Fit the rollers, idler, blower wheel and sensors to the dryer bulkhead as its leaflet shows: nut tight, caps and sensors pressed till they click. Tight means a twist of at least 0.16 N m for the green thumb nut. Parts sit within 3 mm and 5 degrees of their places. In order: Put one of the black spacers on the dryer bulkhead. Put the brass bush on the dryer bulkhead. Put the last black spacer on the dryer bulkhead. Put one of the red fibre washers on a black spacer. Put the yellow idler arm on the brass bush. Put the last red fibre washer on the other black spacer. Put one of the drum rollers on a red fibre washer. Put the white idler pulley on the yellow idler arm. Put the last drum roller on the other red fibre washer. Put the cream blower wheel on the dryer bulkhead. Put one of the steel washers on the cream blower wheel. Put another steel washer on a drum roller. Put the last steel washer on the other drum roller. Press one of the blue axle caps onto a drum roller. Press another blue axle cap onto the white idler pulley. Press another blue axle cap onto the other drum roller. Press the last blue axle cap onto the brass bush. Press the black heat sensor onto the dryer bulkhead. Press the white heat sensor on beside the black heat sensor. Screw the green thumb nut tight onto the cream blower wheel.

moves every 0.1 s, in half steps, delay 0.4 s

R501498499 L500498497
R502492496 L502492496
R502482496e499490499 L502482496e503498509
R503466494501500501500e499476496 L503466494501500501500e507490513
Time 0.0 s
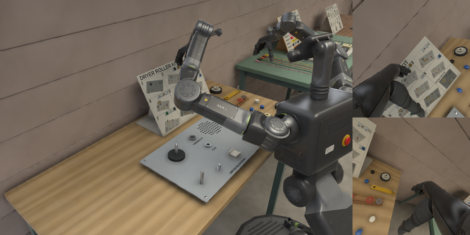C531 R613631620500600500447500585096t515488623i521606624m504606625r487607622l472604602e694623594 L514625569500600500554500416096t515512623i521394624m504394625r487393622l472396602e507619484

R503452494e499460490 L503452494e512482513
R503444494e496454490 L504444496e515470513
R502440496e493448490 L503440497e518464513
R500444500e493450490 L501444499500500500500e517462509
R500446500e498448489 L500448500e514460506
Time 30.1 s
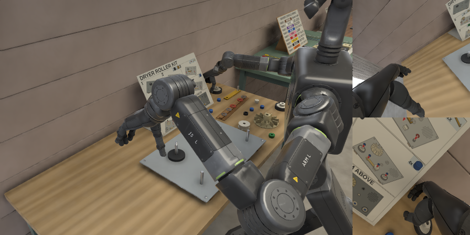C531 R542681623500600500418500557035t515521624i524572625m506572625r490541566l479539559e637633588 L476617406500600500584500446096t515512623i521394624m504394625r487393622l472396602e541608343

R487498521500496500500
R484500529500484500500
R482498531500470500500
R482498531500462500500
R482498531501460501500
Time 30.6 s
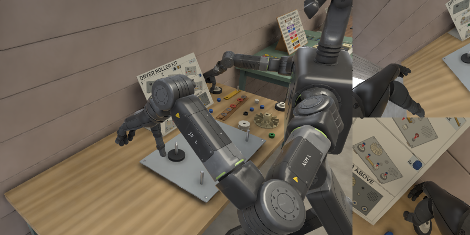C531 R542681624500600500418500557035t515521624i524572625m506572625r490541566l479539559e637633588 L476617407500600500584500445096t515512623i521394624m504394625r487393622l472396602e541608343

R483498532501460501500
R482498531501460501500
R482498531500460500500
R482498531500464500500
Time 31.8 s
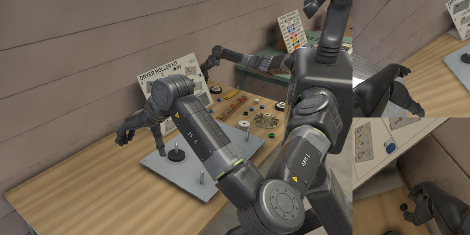C531 R531681641500600500400500506035t515521624i524572625m506572625r490541566l479539559e611632588 L476617407500600500584500445096t515512623i521394624m504394625r487393622l472396602e541608343

R503506500
R503516500
R501528499
R501534499t500503500i500498500m500498500
R501532499t500505500i500496500m500495500
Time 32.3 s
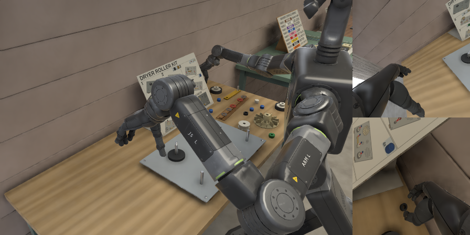C531 R531681641500600500400500506035t515521624i524572625m506572625r490541566l479539559e611632588 L476617407500600500584500445096t515512623i521394624m504394625r487393622l472396602e541608343

R501522499i500496500
R501510499t500504500i500496500m500495500
R503502500501500501500t500503500i500496500m500495500
Rt500503500i500496500m500495500
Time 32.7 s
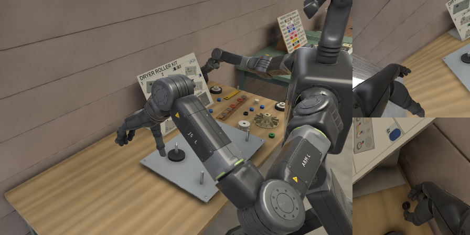C531 R532687641500600500400500506033t515523624i524571625m506571625r490541566l479539559e610633587 L476617407500600500584500445096t515512623i521394624m504394625r487393622l472396602e541608343

Rt500503500i500496500m500495500
Rt500504500i500496500m500495500
Rt500501500i500496500m500495500
Rt500502500i500499500m500499500
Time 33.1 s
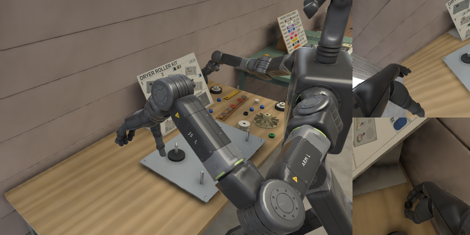C531 R532689641500600500400500506023t515527624i524566625m506565625r490541566l479539559e609635587 L476617407500600500584500445096t515512623i521394624m504394625r487393622l472396602e541608343

Rt500509498i499497499m500497498r500500498l500500499
Rt501516495i499495498m499495497r500500497l500500497
R501490499t501518494i499493497m499493496
R503472497i499491497m499491496r500500497l501500497
R516452488500496500500r500500497
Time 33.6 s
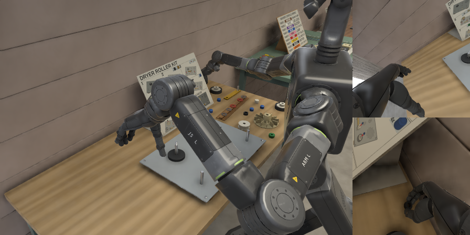C531 R532689641500600500400500506018t515528625i524562626m507560626r490541566l479539559e609635587 L476617407500600500584500445096t515512623i521394624m504394625r487393622l472396602e541608343

R538436470499492501500m500491497l501501498
R562438449500488500500r500500497l500500498
R581450434500484500500
R586470428499482499500r500500497l500500498e628452511
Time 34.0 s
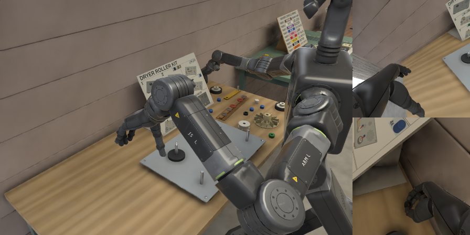C531 R532688641500600501400500506015t515532624i524563625m506560625r490541563l479539556e610634587 L476617407500600500584500445096t515512623i521394624m504394625r487393622l472396602e541608343

R577484433497484500500e612440508
R567494437497486500500e592444501
R560496432497486500500r499501498l500501499e578478487
R559496425497486500500e572516471
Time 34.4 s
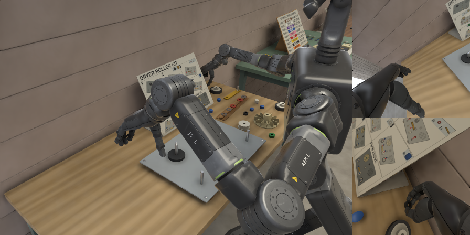C531 R542677633499600501400499499014t515531624i524562625m506560625r491540560l479540554e629632590 L476617407500600500584500445096t515512623i521394624m504394625r487393622l472396602e541608343

R559494417497486500500e569538460
R547490404499484499500
R527484392499482499500r500502499l500501499
R495478384499482499500
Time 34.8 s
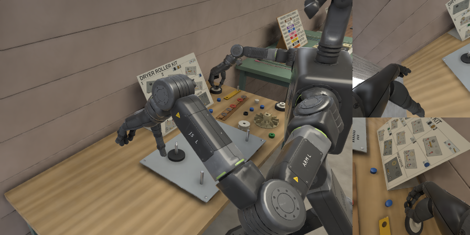C531 R556675620499600501401499489014t515531624i524562625m506560625r490541557l479540552e648622590 L476617407500600500584500445096t515512623i521394624m504394625r487393622l472396602e541608343

R468476384499482499500
R452476388499482499500e475468526
R448476390500482500500
R451476395500482500500
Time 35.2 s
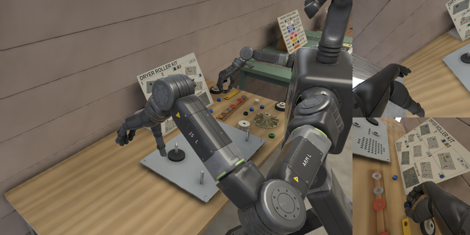C531 R565673602499600500402499479014t515531624i524562625m506560625r490542556l478541551e659629583 L476617407500600500584500445096t515512623i521394624m504394625r487393622l472396602e541608343

R455476402499484501500
R460478411499486501500e447476525
R463480417497486500500e443536507
R460480420499486501500e437576494
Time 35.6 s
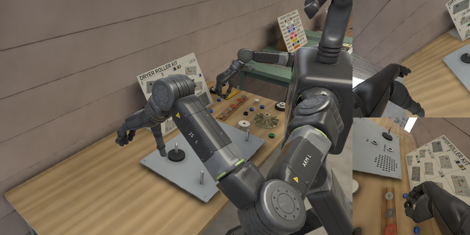C531 R558669580500600500406500467014t515531624i524562625m506560625r490543556l478542551e656624586 L476617406500600500584500445096t515512623i521394624m504394625r487393622l472396602e541608343

R456478410499484501500
R453478401499484501500
R455476402499486501500
R459478412500490500500
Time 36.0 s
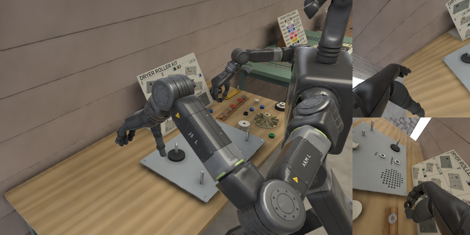C531 R550665562500600500409500458014t515531624i524562625m506560625r490543556l478542551e646620591 L476617406500600500584500445096t515512623i521394624m504394625r487393622l472396602e541608343

R469484435500494500500
R480488456
R492494477
R497496491
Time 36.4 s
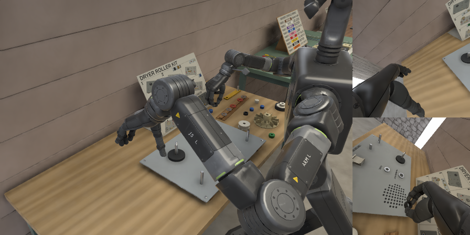C531 R541661544500600500414500449014t515531624i524562625m506560625r490543556l478542551e629635588 L476617406500600500584500445096t515512623i521394624m504394625r487393622l472396602e541608343

hold
hold
hold
hold
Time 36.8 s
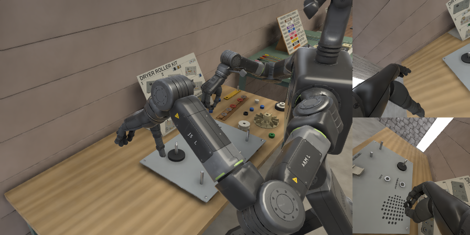C531 R537658534500600500416500446014t515531624i524562625m506560625r490543556l478542551e618640585 L476617406500600500584500445096t515512623i521394624m504394625r487393622l472396602e541608343

hold
R501500501
hold
hold
R500500503
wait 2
B498502497
B493510487
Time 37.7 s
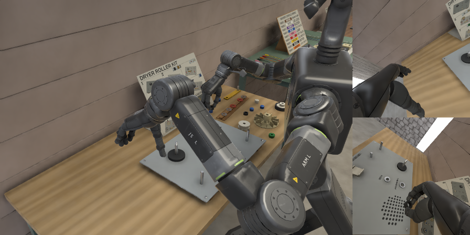C531 R537658534500600500416500446014t515531624i524562625m506560625r490543556l478542551e618640585 L476617406500600500584500445096t515512623i521394624m504394625r487393622l472396602e541608343

B485521472
B477533458
B471542447
B468549439
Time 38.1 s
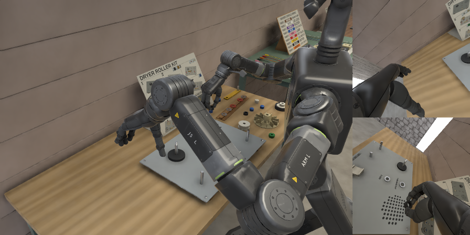C531 R537659534500600499415500447014t515531624i524562625m506560625r490543556l478542551e618640584 L475617407500600500583500445096t515512623i521394624m504394625r487393622l472396602e541608343

Rt502516495i498490497m500491496 B466551435
B467550437
B470545442
B476538452
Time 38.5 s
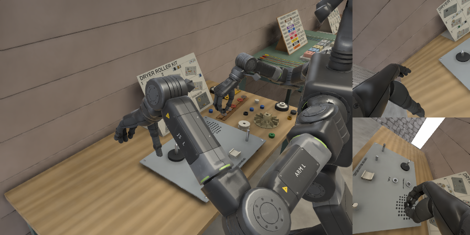C531 R550659528500600499410499456014t515531624i524562625m506560625r490543556l478542551e636641568 L475617408500600500577500436096t515512623i521394624m504394625r487393622l472396602e533607336

B481528464
B489516479
hold
hold
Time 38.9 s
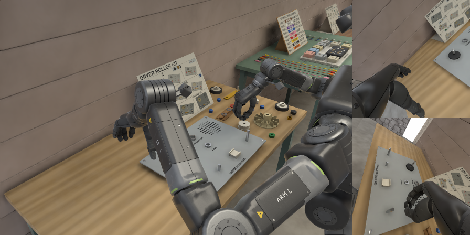C531 R570658510500600500403500475014t516531624i524562625m506559625r490543556l478542551e661640537 L472617408500600501562500422096t515512623i521394624m504394625r487393622l472396602e516608329

hold
hold
hold
hold
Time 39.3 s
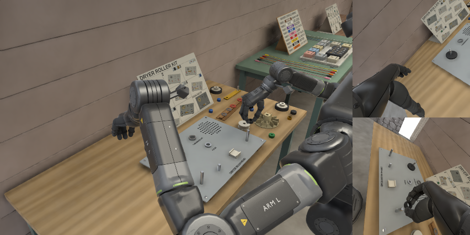C531 R574658506499600500402499481014t516531624i524562625m506559625r490543556l478542551e669640523 L471617409500600500558500419096t515512623i521394624m504394625r487393622l472396602e509608327

hold
hold
hold
R503508503
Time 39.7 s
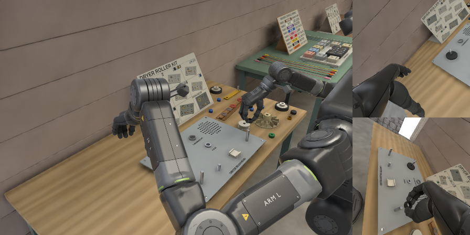C531 R574659506500600500402500481014t516531624i524562625m506559625r490543556l478542551e668640524 L471617409500600500558500419096t515512623i521394624m504394625r487393622l472396602e510608327

R501518501
R500532503
R501538504
R501534504
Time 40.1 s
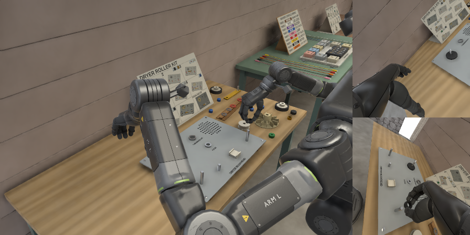C531 R574659506500600500402500481014t516531624i524562625m506559625r490543556l478542551e668640524 L471617409500600500558500419096t515512623i521394624m504394625r487393622l472396602e510608327

R503524503
R501512501
R501504501
hold
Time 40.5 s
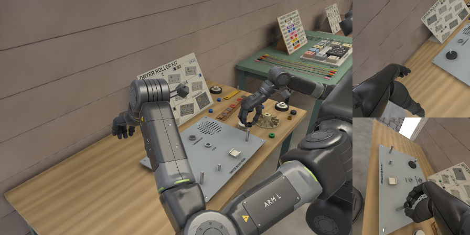C531 R574665507500600500402500481014t516531624i524562625m506559625r490543556l478542551e670642523 L471617409500600500558500419096t515512623i521394624m504394625r487393622l472396602e510608327

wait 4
R501500501
R500504500501500501500
R501506499
R501508499501500501500
R501508501
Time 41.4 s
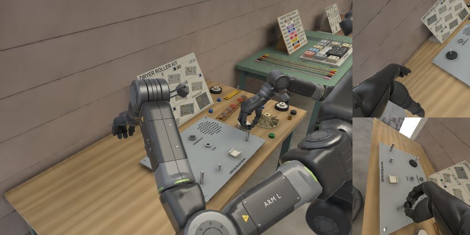C531 R574667507500600500402500481014t516531624i524562625m506559625r490543556l478542551e671643522 L471617409500600500558500419096t515512623i521394624m504394625r487393622l472396602e510608327

R501508501
R501508501
R500508500
R500506500
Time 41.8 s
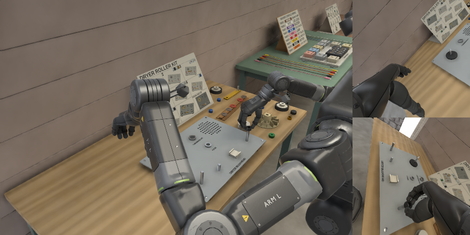C531 R574669507499600501402499481014t516531624i524562625m506559625r490543556l478542551e672643521 L471617409500600500558500419096t515512623i521394624m504394625r487393622l472396602e510608327

hold
hold
hold
R501504501
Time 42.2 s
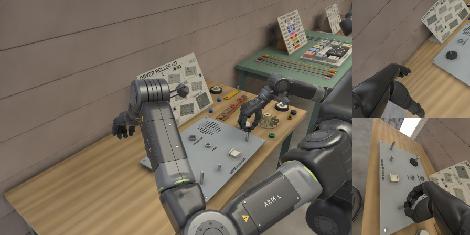C531 R574670507499600501402499481014t516531624i524562625m506559625r490543556l478542551e672644521 L471617409500600500558500419096t515512623i521394624m504394625r487393622l472396602e510608327

R501510501
R501516501
R500522500
R500526500
R501530501
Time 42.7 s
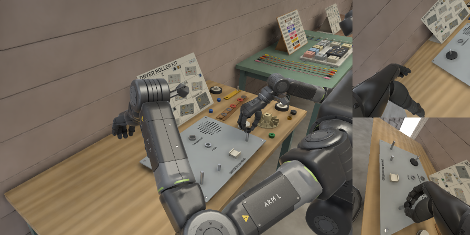C531 R574671507499600501402499481014t516531624i524562625m506559625r490543556l478542551e672644520 L471617409500600500558500419096t515512623i521394624m504394625r487393622l472396602e510608327

R503530500
R503530500
R500526500
R500520500t500516495
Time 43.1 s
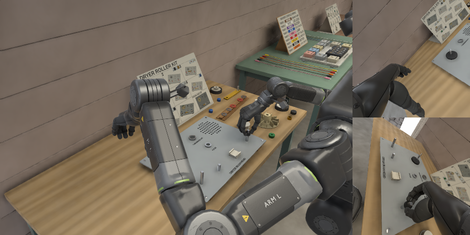C531 R574676507499600501402499481014t516531624i524562625m506559625r490543556l478542551e673645519 L471617409500600500558500419096t515512623i521394624m504394625r487393622l472396602e510608327

R500514500
R501508501t500512497i498493498m500494497
R501504501t500504499i499498499m500498499
R501504501t501500500i500501500m500501500
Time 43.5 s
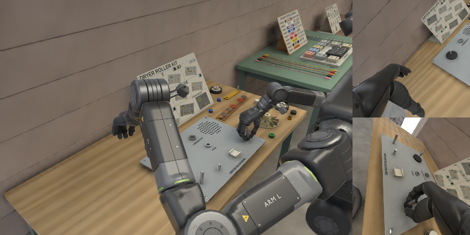C531 R574681507499600501402499481014t516531624i524562625m506559625r490543556l478542551e674647518 L471617409500600500558500419096t515512623i521394624m504394625r487393622l472396602e510608327

Rt501499500i501502500m500501500
Rt500499500i500502500m500502500
Rt500498500i500502500m500502500
Rt500494500i500505500m500507500r500499501l500499501
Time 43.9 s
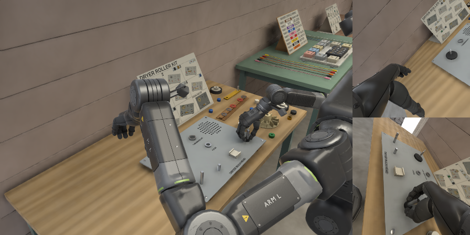C531 R574683507499600501402499481016t515530624i524562625m507560625r490543556l478542551e675647517 L471617409500600500558500419096t515512623i521394624m504394625r487393622l472396602e510608327

Rt500493500i500506500m500509500r500499502
Rt499496500r500498506l500499504
Rr500499504l501499504
R500490500l501499506
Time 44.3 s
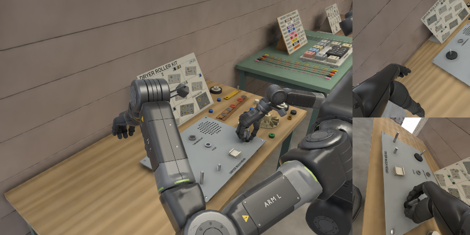C531 R574683507499600501402499481020t516528624i524564625m507562625r490543556l478542551e675647517 L471617409500600500558500419096t515512623i521394624m504394625r487393622l472396602e510608327

R500474500r500498503
R501446501500504500500r500498503l500499504
R503420503500512500500r500499503l500500502
R512406510500520500500r500500502
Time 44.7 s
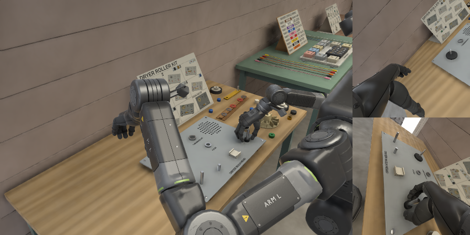C531 R574683507499600501402499481033t515522624i524570625m507571625r490541561l478540555e675647517 L471617409500600500558500419096t515512623i521394624m504394625r487393622l472396602e510608327

R530414524500524500500
R555438544500526500500r500501501
R579466560499528499500r500501501e592430498
R583488565499526499500r500501501
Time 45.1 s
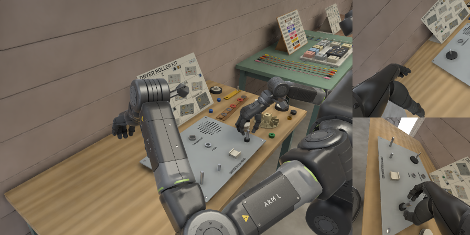C531 R574672507499600501401499486033t515522624i524570625m507571625r490539564l478539559e673645519 L471617409500600500558500419096t515512623i521394624m504394625r487393622l472396602e510608327

R569502553499520499500e587414490
R554508543500516500500e568406494
R547510538500514500500e554416490
R546512540500514500500e549454479
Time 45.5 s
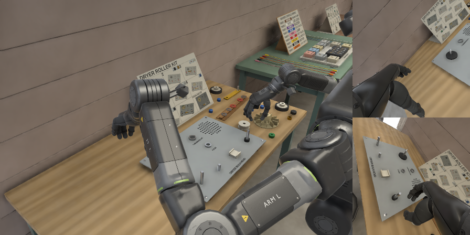C531 R586662516499600501400499504033t515523624i524570625m507571625r490540565l478539559e683635522 L471617409500600500558500419096t515512623i521394624m504394625r487393622l472396602e510608327

R550516541500516500500e541518459
R555518544500518500500e538558445
R565520551499522499500
R577524562500524497500
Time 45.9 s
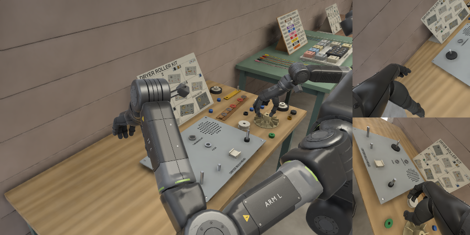C531 R597663525499600500401499515033t515522624i524570625m507571625r490540566l478539559e698618520 L472617409500600500558500419096t515512623i521394624m504394625r487393622l472396602e510608327

R588528571500528497500
R591530573501530499500
R591530573500530500500
R591532573499530499500
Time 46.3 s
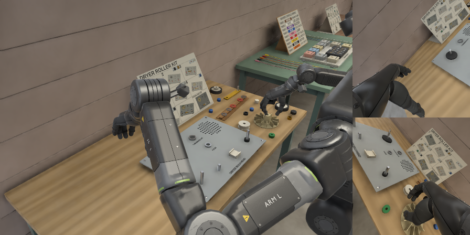C531 R607667534499600500404499527033t515523624i524570625m507571625r490540566l478539559e705624510 L472617409500600500558500419096t515512623i521394624m504394625r487393622l472396602e510608327

R586534570500526497500
R576534563500522497500
R561532550501516499500
R540528534
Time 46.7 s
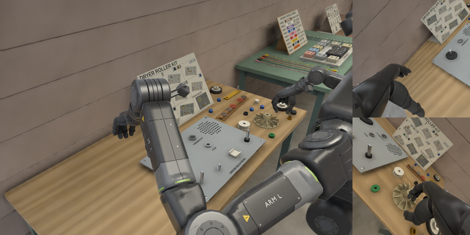C531 R623672546499600500410499543033t515523624i524570625m507571625r490540566l478539559e711634497 L472617409500600500558500419096t515512623i521394624m504394625r487393622l472396602e510608327

R522522520
R508512509
hold
hold
